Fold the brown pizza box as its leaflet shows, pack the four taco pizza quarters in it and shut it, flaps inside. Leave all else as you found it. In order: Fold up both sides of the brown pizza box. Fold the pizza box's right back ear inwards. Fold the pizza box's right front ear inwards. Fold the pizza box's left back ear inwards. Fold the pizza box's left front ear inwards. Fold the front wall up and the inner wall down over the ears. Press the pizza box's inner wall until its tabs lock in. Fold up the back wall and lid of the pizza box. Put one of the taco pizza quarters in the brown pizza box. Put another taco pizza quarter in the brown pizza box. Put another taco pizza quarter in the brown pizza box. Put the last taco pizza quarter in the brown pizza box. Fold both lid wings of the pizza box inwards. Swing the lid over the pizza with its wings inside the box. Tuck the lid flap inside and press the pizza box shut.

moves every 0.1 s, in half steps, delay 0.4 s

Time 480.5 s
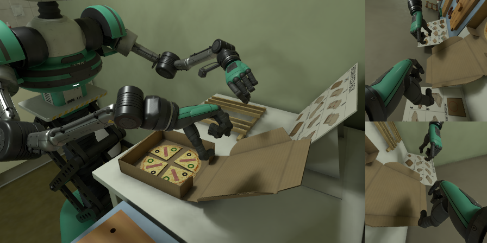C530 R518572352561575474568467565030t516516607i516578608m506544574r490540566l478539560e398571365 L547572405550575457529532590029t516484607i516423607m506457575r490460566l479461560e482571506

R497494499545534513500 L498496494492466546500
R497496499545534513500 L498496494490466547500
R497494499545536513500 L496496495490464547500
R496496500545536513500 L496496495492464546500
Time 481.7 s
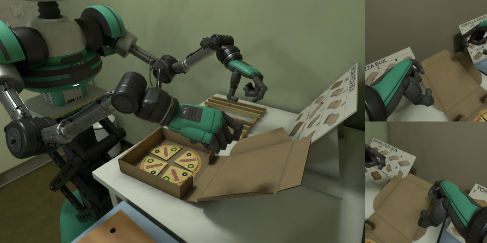C530 R515571353537588528588475460030t516516607i516578608m506544574r490540566l478539560e404572371 L542571401491588454426524563029t516484607i516423607m506457575r490460566l479461560e480572495

R494498496545534513500 L495500498492466546500
R494500500545534513500e502498499 L494498496492466546500
R493502503545534513500e495496491 L494500496492466546500e500496489
R491502499545534513500e499498496 L492500497492466546500e504494499
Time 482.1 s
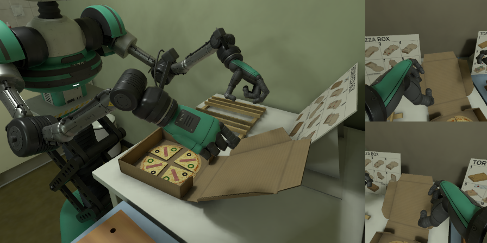C530 R514570353540579548576501435030t516516607i516578608m506544574r490540566l478539560e405571370 L541570399474578443408499540029t516484607i516423607m506457575r490460566l479461560e479572491

R492500501545534513500e504500505 L492500497492466546500
R493500503545534513500e499498496 L492502497492466546500e503494501
R494500502545534513500e496498495 L492502497492466546500
R492500501545534513500 L493500498492466546500e499500496
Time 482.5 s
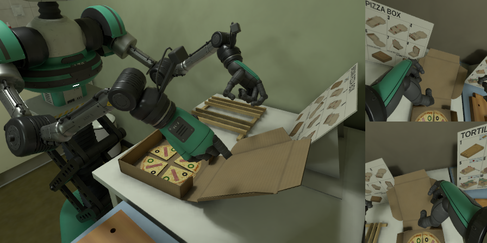C530 R513570353548563561556532423030t516516607i516578608m506544574r490540566l478539560e405571370 L539570398466563431407468517029t516484607i516423607m506457575r490460566l479461560e478572488

R493500503543532512500 L490500495491470544500e503498503
R496500501526520507500e498502501 L495498498494480528500e505496509
R498500501
hold
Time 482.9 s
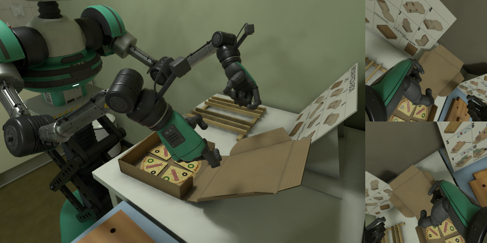C530 R512569354559546566532562428030t516516607i516578608m506544574r490540566l478539560e404570369 L538569397467546418421439498029t516484607i516423607m506457575r490460566l479461560e478572487

hold
hold
hold
R501498502
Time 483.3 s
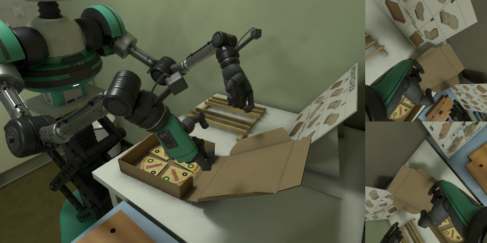C530 R511569354568536565518577439030t516516607i516578608m506544574r490540566l478539560e404571370 L537569396471536411437423490029t516484607i516423607m506457575r490460566l479461560e478571488

hold
R498498501
hold
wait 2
Lt504498501i500497502m500500501
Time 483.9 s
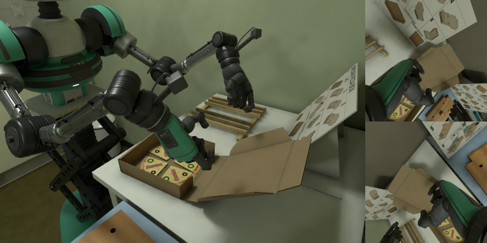C530 R511569354567536565518577439030t516516607i516578608m506544574r490540566l478539560e404571370 L537569396471536411437423490029t516484607i516423607m506457575r490460566l479461560e478571488

Lt527485504i500481507m499501515r500501505l500501501
Lt546465497i503460505m497471545r498491535l499500516
Lt549445483i505445491m497418544r494449554l493479540
Lt526436469i509457486m499397515r493405532l483435537
Lt497443468i508478489m501421487r494404497l481422512
Lt488465477i506492493l487441490
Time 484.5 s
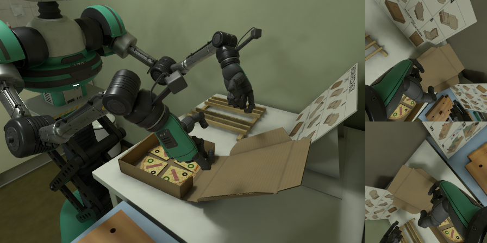C530 R511569354567536565518577439030t516516607i516578608m506544574r490540566l478539560e404571370 L537569396471536411437423490027t531477610i516411613m506458584r490461569l479461560e478571488

Lt485484492i503495495m500490491
Lt490496501m500493493r500495495l500492493
Rt504502501i500503502m500500501 Lt494498501l500494494
Rt527516504i500519506m499499515r500500505l501500501 Lr500499499
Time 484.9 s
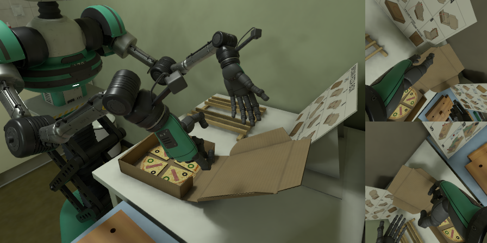C530 R511569354567536565518577439030t516516607i516578608m506544574r490540566l478539560e404571370 L537569396471536411437423490032t568405578i525361602m504356611r483366607l461394599e478571488

Rt547536497i503540505m498528546r498509535l500500516
Rt549555483i505555491m498581545r493551554l493522540
Rt526564469i509543487m499603515r492596531l482563537
Rt496556468i508521489m500579487r494595497l478581509
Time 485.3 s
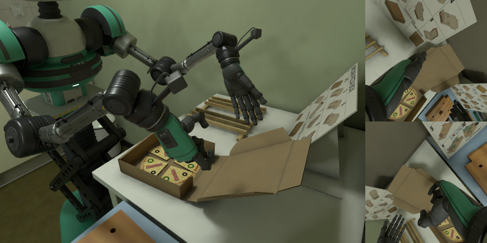C530 R511569354567536565518577439030t519517608i516580609m506543575r490540566l478539560e404571370 L537569396471536411437423490030t556397575i527356597m504347603r482355598l460379587e478571488

Rt488535477i506508492r498559477l485558491
Rt488515490i503504495m500510491l496527483
Rt492506497m500507493r500505495l502509492
R507510495t493502501 L506510498
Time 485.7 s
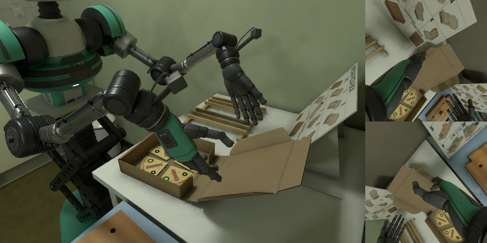C530 R511569354567536565518577439041t574578589i522638603m504630620r483608620l468577605e404571370 L537569396471536411437423490030t555396574i527356597m504347602r482355598l460377585e478571488

R519528488i500501499 L518528491
R528540483e507488497 L527544486
R530546478e505482490 L530548482
R525534486e509484495 L521536481501500502500e506486493
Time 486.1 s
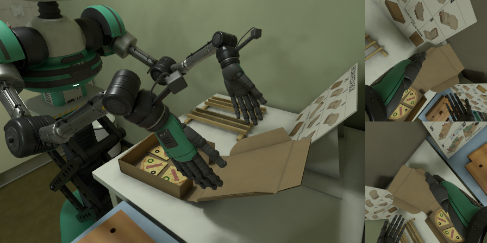C530 R511569354567536565518577438029t559603573i527643597m504651604r482644598l459622586e404571370 L537569396471536411437423490030t555396574i527356597m504347602r482355598l460377585e478571488

R517514506502500499500 L502516482499500503500e508486499
R513496523504498499500 L488498481499500503500e503492497
R511490530504498500500e504492499 L480490480497502503500e500496496
R509488531506498500500e502492493 L477488479497504503500e504496499
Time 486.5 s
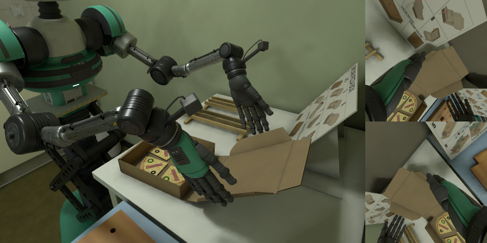C530 R517578350567536565518577439029t555604574i527643597m504653602r482645598l460623585e406568369 L543578393470536411437423490030t555396574i527356597m504347602r482355598l460377585e478570486

R509486529507496497500 L478486481493506505500e503494503
R500486522512490493500 L483484494488508509500r500501500e502500506
R488482507520484486500i500498502 L489482511479514512500m500500499r500501501
R478480498526484484500r500498503 L493478522476518516500r500502502
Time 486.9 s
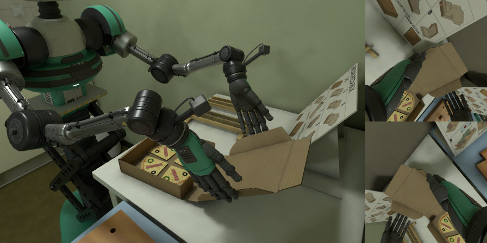C530 R520577355566534567519578441030t555604574i527644596m504653602r482646596l460623585e408567370 L540578389468534411439422492030t555396574i527356596m504346602r482354597l460377585e480568485

R474474495528484489500i500498503r500497503 L494472524480516520500i500502502m500502502
R476468498530486499500i500498503 L491468523487514527500r500503503
R477462502530488510500r500498502 L489462521494512530500i500503503m500505506r500503504
R479458506529492519500m500497504r500497504 L486458518504508533500i500503503m499506507
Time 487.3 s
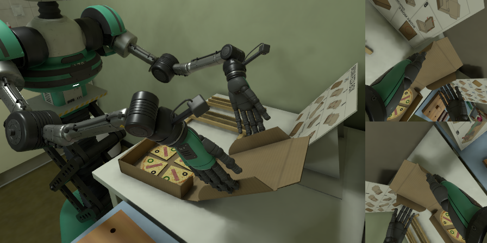C530 R519574357563523574528582451031t555604574i527644595m504655600r482646596l460623585e407567369 L537575389461523411443418504032t555396574i527355595m505344598r482353595l460377585e480568487

R478460510526496524500 L482460513510504532500m499506508
R483470513518498519500m499496505 L481470507510504526500i501502503m499504505
R493484509510498509500m499495506 L488484502i501502503m499505506r500502502
Rr501497503 Li501502502m498506507
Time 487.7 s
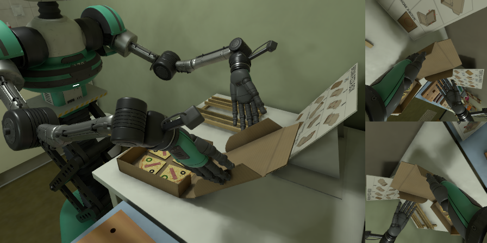C530 R513567356557510582528591470031t555604574i526644597m505656599r482646596l460623585e407564367 L536567394451510413460409512031t555396574i526356596m505344598r482354596l460377585e482565487

Rm499494507 Li501501501
Ri501500500 Li501500500m498507507
Rr501497503 Lm498507507r501500500
R495498515497498493500m498494507 L482498498498500494500i501500500m498507508
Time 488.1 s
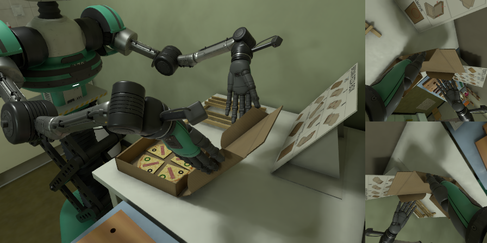C530 R510562358555509583517596479031t555604574i526643598m505655599r482646597l460623585e409559366 L534562396449509414473404506030t555396574i526358598m505345599r482356599l460377585e484560486

R480498533484498487500i500500499r502498503 L460500502497500482500r501499499
R469500548475500484500m499493507 L443500507498502471500
R463500555470500484500m499494507 L435500510498502467500m498508508
R463502555472498483500i499500501m499494507r501499501 L433502510496502467500m498507508r500499499
R462504553473498480500i499500500m499493507r501498502 L436504512494502468500i500501501m499507508
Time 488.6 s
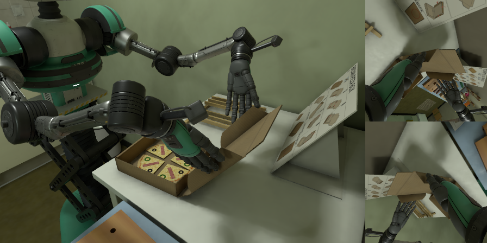C530 R510562358555510583518596477030t555604574i527643598m504655600r482644598l460623585e409560366 L533563397449510414471404506030t555396574i527357598m504345600r482356599l460377585e484561486

R459506550476498477500i499499501m499494506 L437506515491502469500i500501501m499508508
R452510548481496473500m499494506r501499500 L436510522484504470500m500507507
R447512546484496470500i499498502m499493508 L434514529479504472500i500502503
R442516545485496467500i500498502r501501499 L433514532477504472500m500508508e444552573
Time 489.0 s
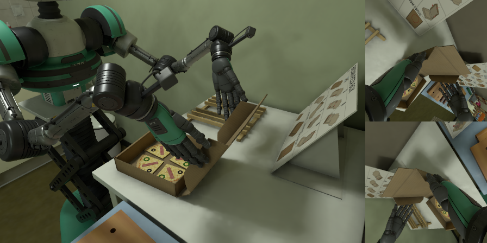C530 R502563367557524578526585455031t555604574i527644596m504655601r483644599l460623585e399573366 L521563399454524414448415504030t555396574i527356596m504346601r483356598l460377585e479573495

R442518544487496466500i500498503r501501499 L435518531477504472500
R445524542487496466500m500492508r500501499e401544533 L437524530477504472500i500503504
R447528540485496467500m500492508r499501499 L439528532477506472500
R447532540486496469500i499497504 L440530529477506474500i500504503m500508508
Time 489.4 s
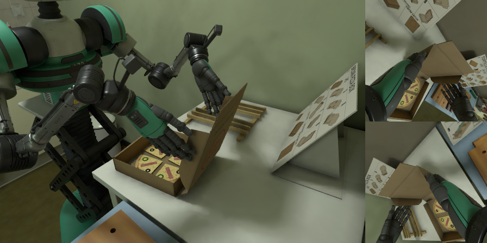C530 R492565376562528573540569440031t555604574i527645595m504654600r483643599l460623585e384584368 L509565405461528412429431510031t555396574i527355595m504346601r483355597l460377585e471584508

R447536540486496469500i499497504m499492509 L440534529477504474500i500505505
R448538539485494467500 L442538528479504472500i500504504
R450542538485494467500 L444542528479506472500i500503503m500508508
R454548537486496469500i499498502m499492508 L445546525479506472500
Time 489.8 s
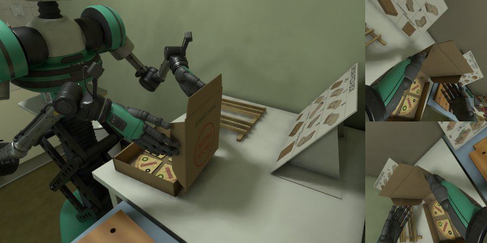C530 R480569383568524569553549431031t555604574i527645595m504654601r483644598l460623585e364593375 L497570412467523409415451519030t555396574i527355596m504346602r483355597l460377585e457593524

R456552536486496469500m499493507 L447550524479504472500
R456552536484496470500m499493507 L449550524479504472500i499503503
R466542528487496477500i499497504m499492508 L460540519483504479500i499503504
R484522515 L479520508i499502503
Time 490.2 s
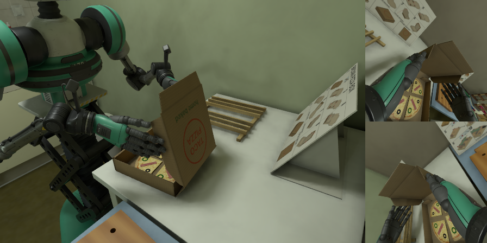C530 R469577390572517567563525426031t555604574i527644596m504654602r483645598l460623585e341597387 L486577419471517406406474524029t555396574i527356596m504347602r483355597l460377585e437596538

L493506498497506499500
Ri499498502
Li500502502
Ri499497503 Lm500507507
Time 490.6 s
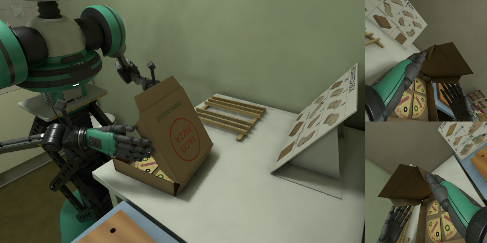C530 R460586397575510565565501424030t555604574i527644596m504653602r483645598l460623585e325591391 L477587425474510404403498526029t555396574i527357597m504348603r483355597l460377585e425590551

R493510511503494501500i499498502m499493507 L485508501
R477524517i499497503 L469522509501504502500m501506507
R462534525503492503500 L455532517i500501501
R457538527m498494506 L452534520501502504500m500506507
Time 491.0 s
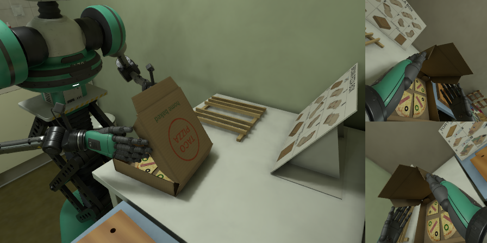C530 R459586397575510565565501424030t555604574i527644597m505653602r483645598l460623585e324590390 L476587425474509404404499526029t555396574i527357598m504348603r483355597l460377585e426589552

R459536522501488508500i499498502 L457532523506508504500m500506506
R463534514499482515500 L466532524513516506500m499505506
R467532508498478522500i500499501 L477530524521520505500
R474528504495478526500m499495505 L484526521526520505500m499505505
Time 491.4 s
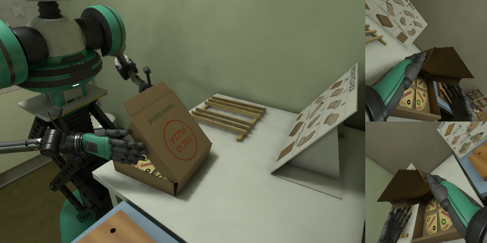C530 R455590399575509566566501425029t555604574i526643598m505652603r483645598l460623585e319586388 L471591428474509404403498526029t555396574i526357597m505347603r483355597l460377585e422587555

R478522500492480529500 L488520519528520506500
R480518499492482531500 L491518516530518506500i502502502m500504504
R482512492495486527500 L498512518526514507500
R481502479499494520500m500496504 L511500524518508508500
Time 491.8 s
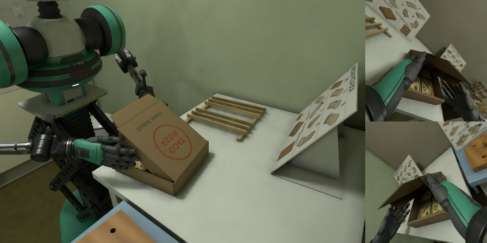C530 R446598402567516572572507431029t555604574i526643597m504652603r483645598l460623585e314574377 L464598434468516407405492531029t555396574i526357597m505347603r483355597l460377585e424579563

R487490471503500514500m500498502 L520490524510502509500i501499500m500500499
R496480467509502512500i500501499m500503498 L527480520507498512500i500498499m500496495e534460515
R511468468511506513500i501502498m501505495 L534470506506492517500i499499499m500494493e527484503
R530456467516512515500 L543458490506488521500i499499498e518514487
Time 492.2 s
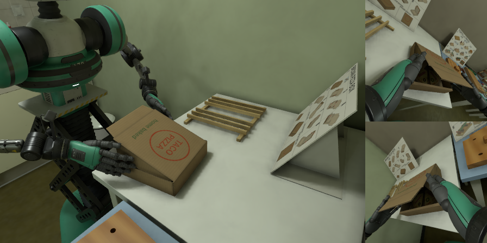C530 R441602401555532577576519438028t555604574i526642598m504650605r483645598l460623585e314566369 L463603438458532415409480538026t555396574i527358598m504352608r483355597l460377585e431573567

R541448467519516516500m501502497 L548450480507486523500m500494494e520532475
R544446468519516516500 L547444478507484523500i500500499e531532469
R534460476513512512500 L536458482505486518500m500496495
R515480488507506506500 L518480491m500497496
